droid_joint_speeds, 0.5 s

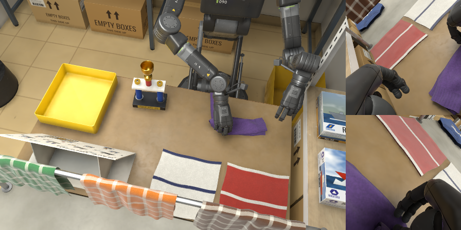R joints 87 10 -110 70 56 -45 63, 599 27 18, 2 1 -100, 95 32 2, 8, tips 15 35 124, 24 58 125, 6 58 125, -10 40 66, -22 39 59. L joints 40 17 -5 101 27 -99 -4, 547 242 127, 0 0 -100, -96 28 0, 44, tips 15 -17 125, 24 -76 125, 6 -76 125, -10 -40 66, -21 -39 59. Torso joints 296. Base. Camera 1293 -111 1173, -53 -7 -84, -14 99 1

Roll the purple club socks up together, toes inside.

[0.00, 0.00, 0.00, 0.00, 0.00, 0.00, 0.00, 0.94, 0.000, 0.003, 0.000, -0.002, -0.003, -0.001, 0.000, -0.005, -0.002, 0.000, 0.000, 0.000, 0.000, 0.000, 0.000, 0.00, 0.00, 0.00, 0.00, 0.00, 0.00, 0.00, 0.54, 0.000, 0.000, 0.000, 0.000, 0.000, 0.000, 0.000, 0.000, 0.000, 0.000, 0.000, 0.000, 0.000, 0.000, 0.000, 0.000, 0.000, 0.000, 0.000]
